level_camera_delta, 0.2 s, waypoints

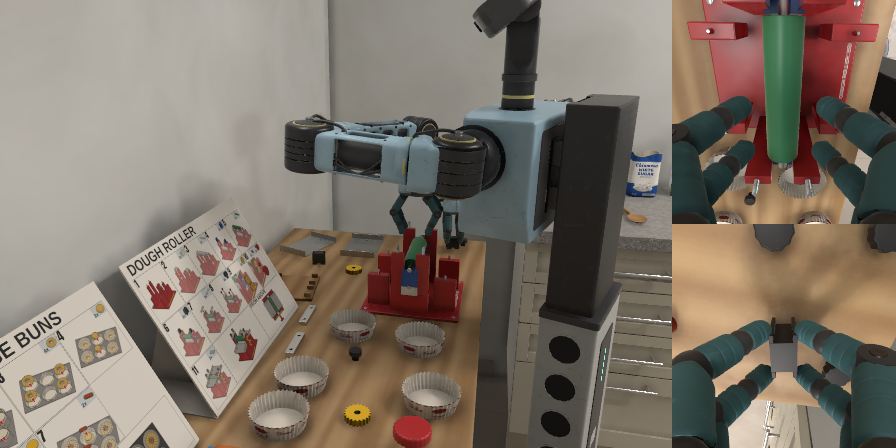R 330 567 1555, 1 100 0, 8 0 100, 15, tips 19 -16 131, 19 15 131, -19 16 131, -19 -15 131. L 178 429 1250, 1 100 0, 97 -1 -26, 43, tips 19 30 131, 19 -30 131, -19 -30 131, -19 30 131. Base. Camera 612, -1 32 95, 100 2 0

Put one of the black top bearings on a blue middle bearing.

R490462487500500500485t500505499i500492497m500494498r500507498 L500495501500500500501t500501501i500500500m500500500r500500500 B500500500
